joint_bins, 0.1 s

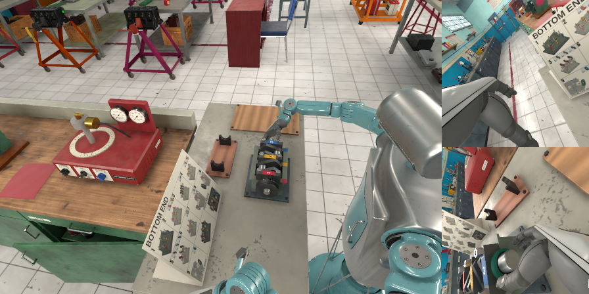R joints 42 60 -36 72 129 -72 46, 504 -312 87, -16 99 0, 64 10 -77, 73, tips 15 2 124, 24 91 125, 6 91 125. L joints 77 78 -51 109 61 -87 53, 500 456 203, 0 0 -100, -89 -45 0, 96, tips 15 12 123, 23 -101 126, 6 -106 125. Torso joints 287. Base. Camera 354 581 938, 30 -65 -70, -93 -36 -7

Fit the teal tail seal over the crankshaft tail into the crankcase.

131 127 128 121 128 123 125 194 128 128 128 128 128 128 128 128 128 128 128 128 128 128 128 128 255 128 128 128 128 128 128 128 128 128 128 128 128 128
